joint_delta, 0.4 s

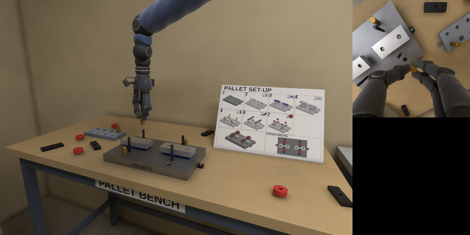R joints 94 51 -111 110 -70 -5 113, 701 -309 1004, 3 3 -100, 82 57 4, 5, tips 0 -13 176, 15 15 177, -15 12 178. Torso joints 880. Base. Camera -188 -543 1239, 96 10 -26, 10 -99 1

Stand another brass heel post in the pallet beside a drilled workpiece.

R482519472497539478451495t500505498i500495498m500496498 T493 B500500500
